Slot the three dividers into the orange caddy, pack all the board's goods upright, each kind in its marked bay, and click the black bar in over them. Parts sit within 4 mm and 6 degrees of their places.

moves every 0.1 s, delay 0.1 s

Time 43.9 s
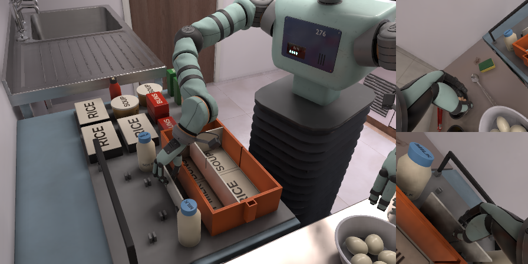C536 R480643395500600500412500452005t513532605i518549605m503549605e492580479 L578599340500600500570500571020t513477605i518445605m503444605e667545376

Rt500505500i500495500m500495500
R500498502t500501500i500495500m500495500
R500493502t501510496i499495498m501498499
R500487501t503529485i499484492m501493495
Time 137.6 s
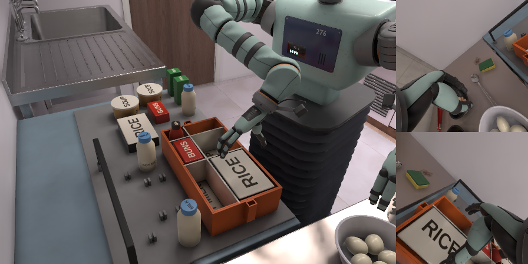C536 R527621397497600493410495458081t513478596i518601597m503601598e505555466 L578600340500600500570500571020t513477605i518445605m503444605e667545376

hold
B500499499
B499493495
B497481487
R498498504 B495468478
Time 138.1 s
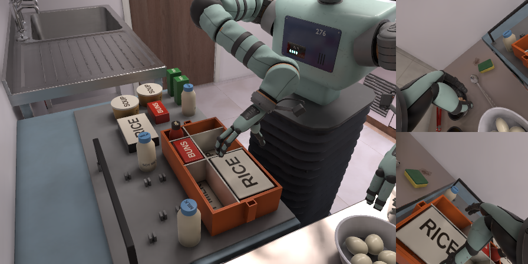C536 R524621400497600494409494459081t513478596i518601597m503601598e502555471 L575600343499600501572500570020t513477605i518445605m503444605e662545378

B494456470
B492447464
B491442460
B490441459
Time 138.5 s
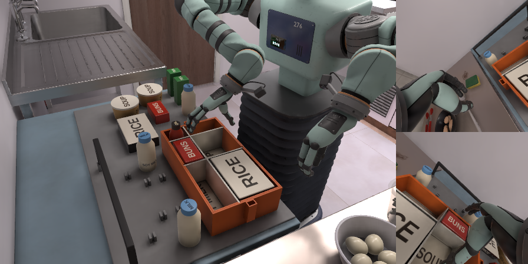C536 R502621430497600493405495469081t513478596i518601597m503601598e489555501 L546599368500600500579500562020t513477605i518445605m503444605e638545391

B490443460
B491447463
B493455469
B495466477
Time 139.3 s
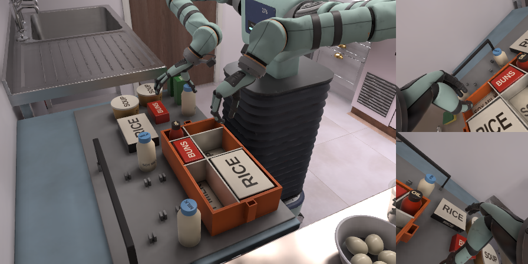C536 R481621470496600494402495483081t513478596i518601597m503601598e478555541 L516599402500600500586500550020t513477605i518445605m503444605e610545413

hold
hold
hold
hold
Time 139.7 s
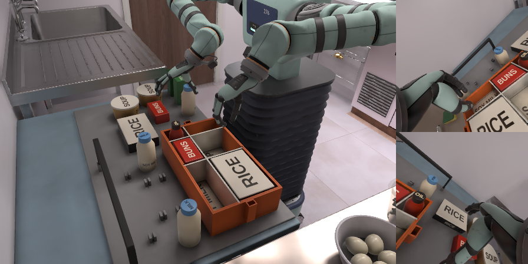C536 R481621469496600494402495483081t513478596i518601597m503601598e478555542 L516599401500600500586500550020t513477605i518445605m503445605e610545412

hold
hold
hold
R497496510 L498499511500503500500t500503500i500497500m501497501
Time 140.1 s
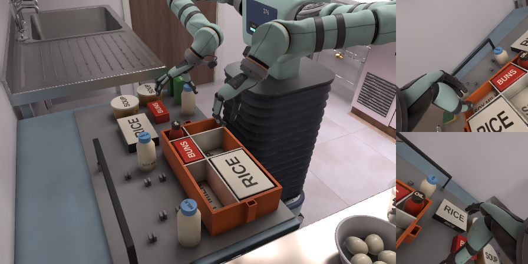C536 R482621469496600494402495482081t513478596i518601597m503601598e478555541 L516600401500600500586500550020t513477605i518445605m503444605e611545412

R492494520500499500500 L494500523500507500500t500508500i500492500m501492501
R485491534 L488501540500513500500t500514500i500486500m500487500
R479487547501498499500 L484503554500518500500t500517500i500483500m500484500
R476485555501498499500 L482504561500521500500t500514500i500487500m500487500
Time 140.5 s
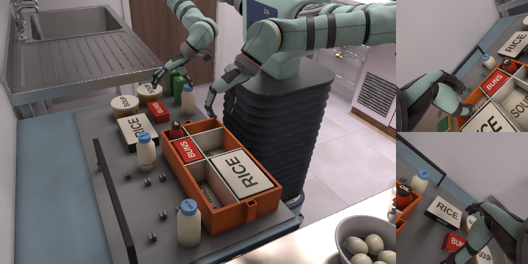C536 R475617483496600494402495480081t513478596i518601597m503601598e471550555 L512601417500600500594500533044t512489605i518432606m503432605e606545411

R475485558501498499500 L481505564500522500500m500492500
R474485558502498499500 L481505565500522500500
R474485558502498499500 L481506564500522500500e455508494
R474485559502498500500 L481506564501522500500e451507497
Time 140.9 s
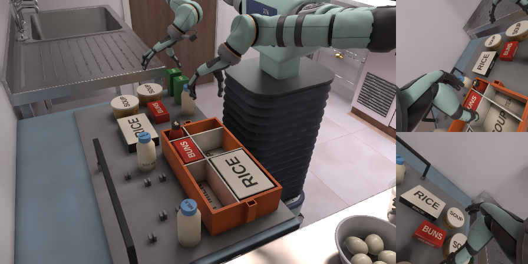C536 R464611508497600495403496477081t513478596i518601597m503601598e464546583 L503604444500600499600500501060t512497605i518425606m503424606e590549407

R475486559502498500500 L481506565501522500500
R475487559501498499500 L481507565501522501500
R474488559501498499500 L481508564501522501500
R474489559502498500500 L482510564501522500500
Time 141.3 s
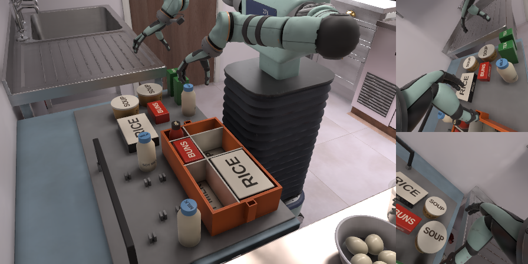C536 R453606533498600496404497473081t513478596i518601597m503601598e470546615 L494608473500600500595500468060t512497605i518425606m503424606e565554410

R474490559502498500500 L482512563500522500500
R474491558501498499500 L481513563500522501500
R474493558501498499500 L481514563501522501500
R475493558502498500500 L482514562501521501500
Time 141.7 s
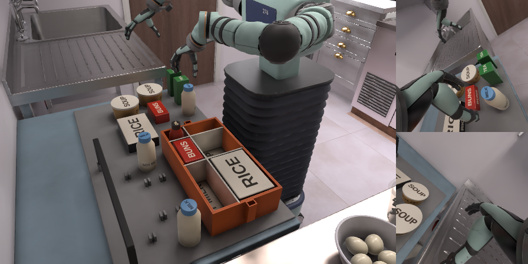C536 R441603560499600497405498470081t513478596i518601597m503601598e486546638 L486614501501600499579499438060t512497605i518425606m503424606e540561422

R475493558502498500500 L482514561501521501500
R476493556501498500500 L482514560501521501500
R477494552501498500500 L483513557501520501500
R481494544 L486511549501517501500
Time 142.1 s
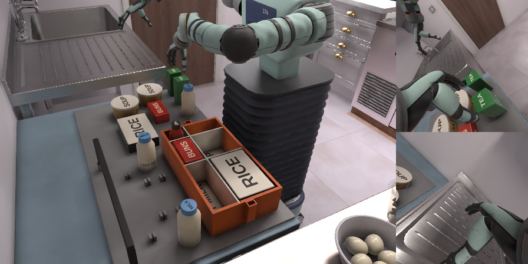C536 R429601585500600498406499467081t513478596i518601597m503601598e500545649 L478621527501600499555499417060t512497605i518425606m503424606e522569442

R485495535501499500500 L489508538501514501500
R491496523501499500500 L493505525501509501500
R495496512 L496503514501505501500
R499497505 L498500505
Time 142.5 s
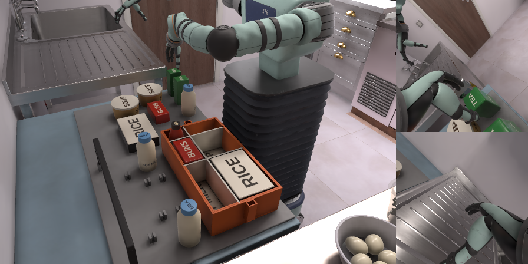C536 R424600596500600499406500466081t513478596i518601597m503601598e503544651 L474624540501600500541500409060t512497605i518425606m503424606e517573454

hold
hold
L501499500
hold
hold
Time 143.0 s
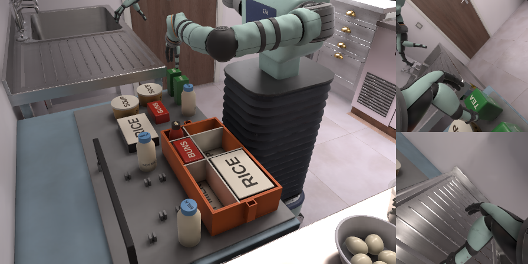C536 R424600597500600499406500466081t513478596i518601597m503601598e504544651 L474624541500600500541500409060t512497605i518425606m503424606e517574454

R502498498 L502499498
R502498497 L502499497
hold
hold
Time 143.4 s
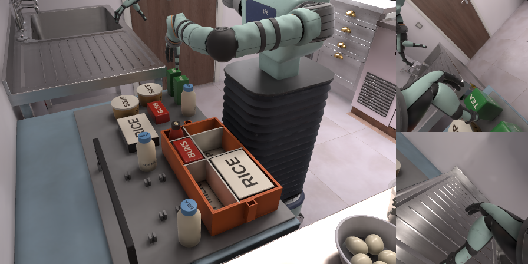C536 R424600596500600499406500466081t513478596i518601597m503601598e503544651 L474624540500600500541500409060t512497605i518425606m503424606e517574454

hold
L501500500
L501502500
L502505500
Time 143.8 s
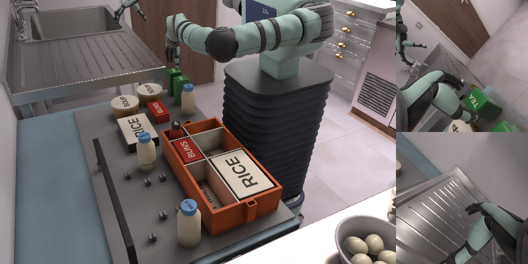C536 R424600596500600499406500466081t513478596i518601597m503601598e503544651 L474625540500600500541500409060t512497605i518425606m503424606e517574454

L502508500
L501511500
L502513500
L502513499499500501500
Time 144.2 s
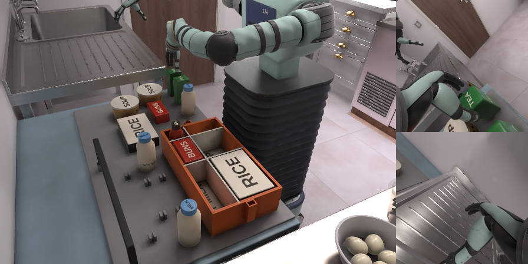C536 R424600596500600499406500466081t513478596i518601597m503601598e503544651 L474630540500600500541500409060t512497605i518425606m503424606e517578455

L501512499
L501508500500500500500
L501504500
L502501499
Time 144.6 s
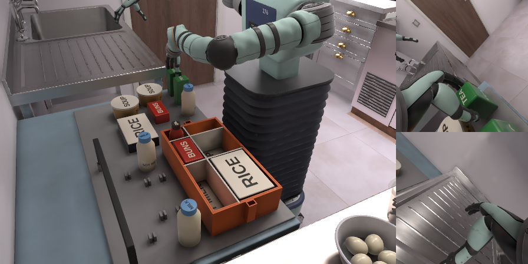C536 R424600596500600499406500466081t513478596i518601597m503601598e503544651 L474635540500600500541500409060t512497605i518425606m503424606e517580455

hold
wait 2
Lt500497500i500504500m500505500
hold
Lm500505500
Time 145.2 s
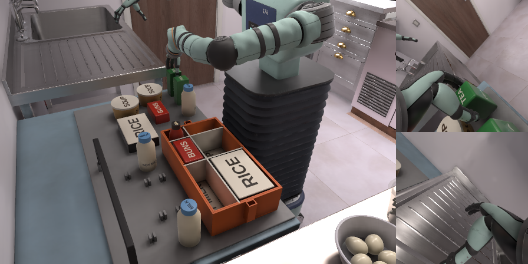C536 R424600596500600499406500466081t513478596i518601597m503601598e503544651 L474635540500600500541500409057t512496605i518427606m503427606e517580455

Lt500497500i500504500m500505500
Li500504500m500505500
Lt500497500i500504500m500505500
Lt500497500i500504500m500506500
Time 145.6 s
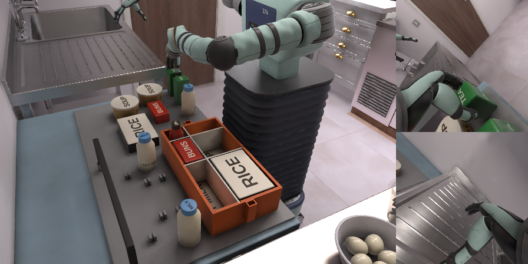C536 R424600596500600499406500466081t513478596i518601597m503601598e503544651 L474635540500600500541500409049t513493605i518431606m504433606e517580455

Lt500497500i500505500m500501500
Lt500497500i500505500
Lt500496500i500506500
Li500501500
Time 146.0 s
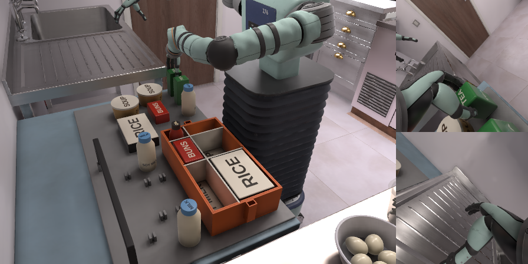C536 R424600596500600499406500466081t513478596i518601597m503601598e503544651 L474635540500600500541500409043t513490605i518436606m504434606e517580455

Lt500496499i500504499m500503499
Lt501486498i500510498m500506499
Lt502478496i499517496m500509498
L501495500t502476495i499517496
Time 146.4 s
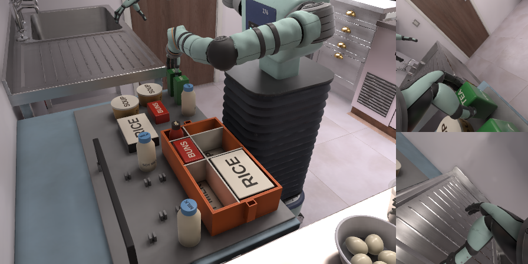C536 R424600596500600499406500466081t513478596i518601597m503601598e503544651 L474635540500600500541500409039t513488604i518437605m503436605e517581455

L501489500t502475494i499519495m500510497
L502477500t502474494m500509498
L502464499
L501456499
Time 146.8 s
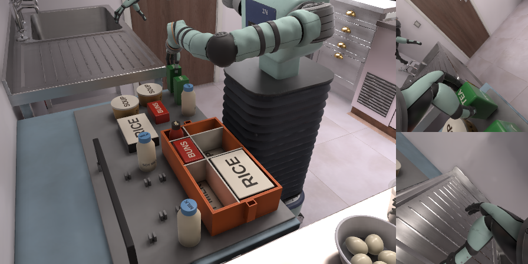C536 R424600596500600499406500466081t513478596i518601597m503601598e503544651 L474626540500600500541500409039t513488605i517438605m503437605e517575454

L502452500
L502453498
L504456494
L507462485
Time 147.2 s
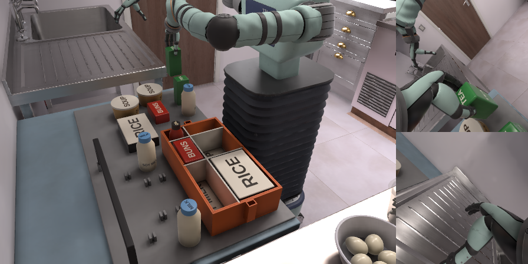C536 R424600596500600499406500466081t513478596i518601597m503601598e503544651 L474607539500600500541500409039t513488605i517438605m503437605e517562452

L511469476
L516477465
L519486455e524492462
R502498499 L521492448
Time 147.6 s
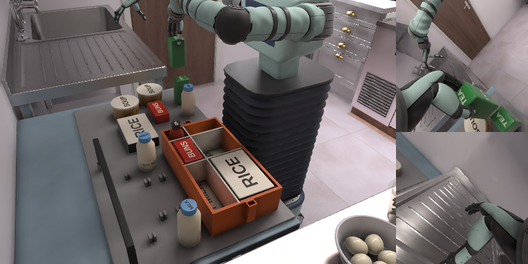C536 R424600596500600499406500466081t513478596i518601597m503601598e503544651 L480597525499600500541500409039t513488605i517438605m503437605e525556439

L523495445
L524499444
L524503445
L524506445499499499500
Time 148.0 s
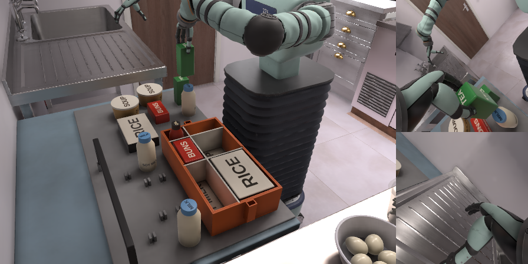C536 R424600596500600499406500466081t513478596i518601597m503601598e503544651 L490596500499600500542501409039t513488605i517438605m503437605e542558421

L523508445t501475494
L523512445
L523515445
L523516447500500499500
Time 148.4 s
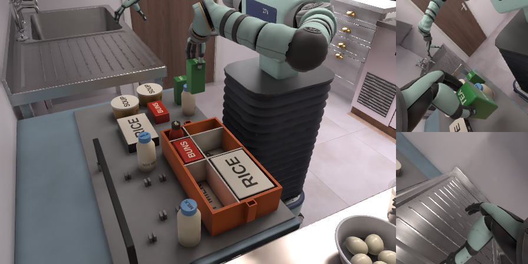C536 R424600596500600499406500466081t513478596i518601597m503601598e503544651 L499602476499600500542500409039t513488605i517438605m503437605e564562409

L523517449
L520516454
L516513462
L512509472
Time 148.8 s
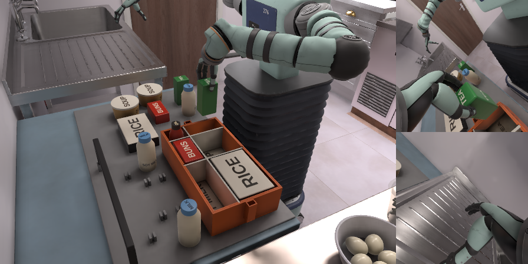C536 R424600596500600499406500466081t513478596i518601597m503601598e503544651 L507609457499600500542501409039t512488604i517438605m503437605e582563405

L508505482
L505502491
L502500497
hold
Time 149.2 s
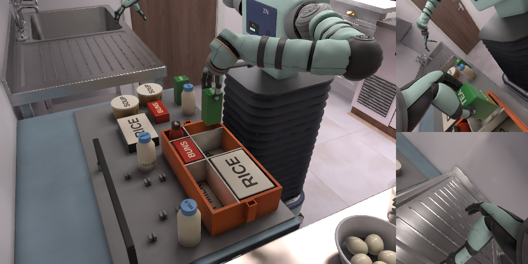C536 R424600596500600499406500466081t513478596i518601597m503601598e503544651 L509611451500600500542500409039t512488604i517438605m503437605e586563405

hold
hold
hold
L501499501
L501502501
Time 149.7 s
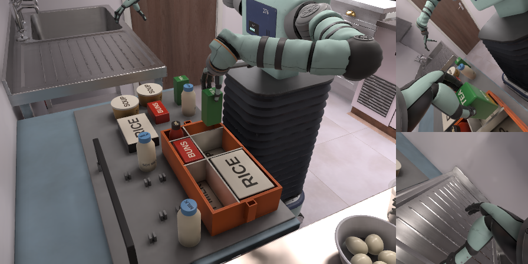C536 R424600596500600499406500466081t513478596i518601597m503601598e503544651 L509611452500600500542500409039t512488604i517438605m503437605e585563405

L501505502500499500500
L501511501
L501518500e497506500
L501522501
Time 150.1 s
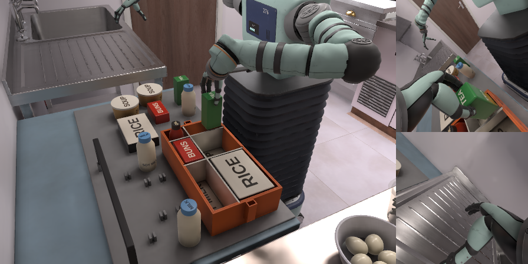C536 R424600596500600499406500466081t513478596i518601597m503601598e503544651 L509617452500600500543500410039t512488604i517438605m503437605e585565405

L502524501
L502525500
L501524500
L501520500
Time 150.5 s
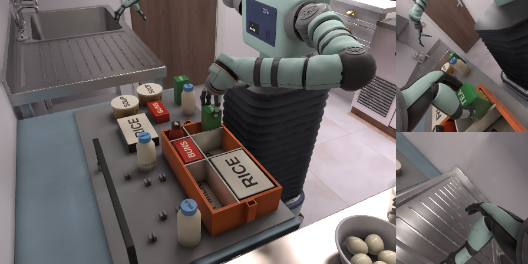C536 R424600596500600499406500466081t513478596i518601597m503601598e503544651 L509629452500600500543500410039t512488604i517438605m503437605e584571405

L501514500
L501508501
L501503500
Lt500475494m501509497
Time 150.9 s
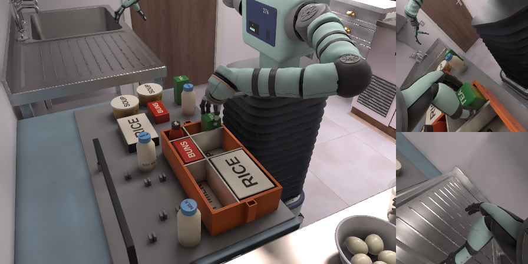C536 R424600596500600499406500466081t513478596i518601597m503601598e503544651 L509634452500600500543500410039t512488604i517438605m503437605e584574405

hold
hold
L501499501t501487498i500509498m500505499
Lt501500500i500499500m499500500
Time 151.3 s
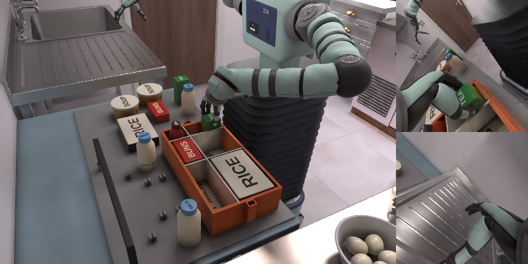C536 R424600596500600499406500466081t513478596i518601597m503601598e503544651 L509634452500600500543500410039t511489604i517438605m504437605e583574405

Lt501501500m500499500
Lt501501500i500498500m500498500
L501498499t500501500i500498500m500498500
L501497499t500502500i500497500m500497500
L502495500t500506500i500490500m500492500
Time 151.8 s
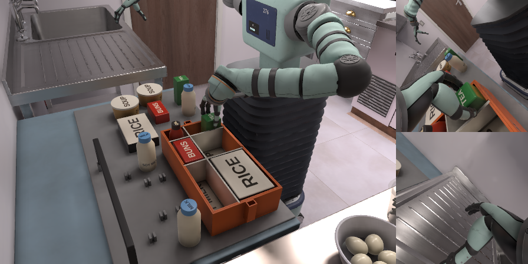C536 R424600596500600499406500466081t513478596i518601597m503601598e503544651 L509634452500600500543500410044t512491604i517435605m503435606e584574405

L502492501t501507500i500490500m500490500
L501487501t501505500
L499482503
L497481510
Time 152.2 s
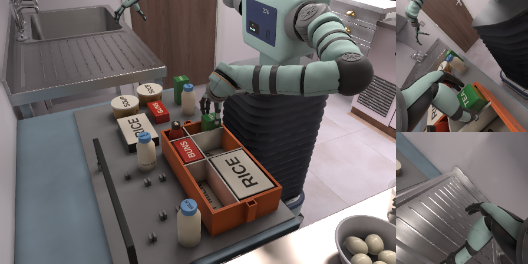C536 R424600596500600499406500466081t513478596i518601597m503601598e503544651 L509630452500600500543500410060t513497604i518425605m503425606e584571405

L494483519t500499500
L490485529t500499500
L486487538
L483490546
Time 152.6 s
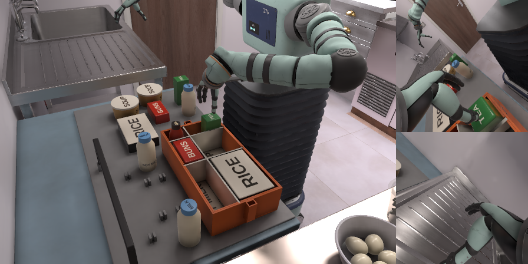C536 R424600596500600500406500466081t513478596i518601597m503601598e503544651 L505623462500600499543499410060t513497604i518425605m503424606e575571406

L481493551
L480495554e450503517
L480496555
L481499554
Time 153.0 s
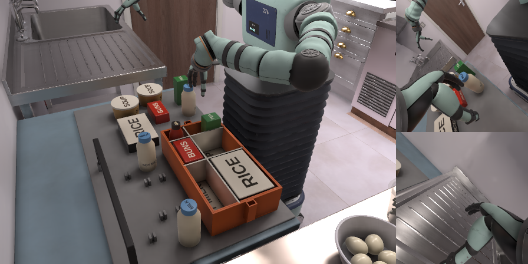C536 R424600596500600500406500466081t513478596i518601597m503601598e503544651 L496621485501600499543499410060t513497604i518425605m503424606e553573414

L481502553
L482504552
L482505550
L485504542
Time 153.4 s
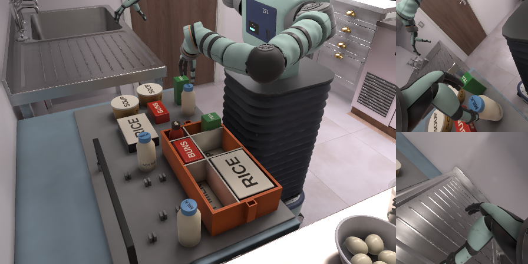C536 R424600596500600500406500466081t513478596i518601597m503601598e503544651 L488622509501600499543499410060t513497604i518425605m503424606e534575428

L489503533
L493502522
L496501512
L499500505
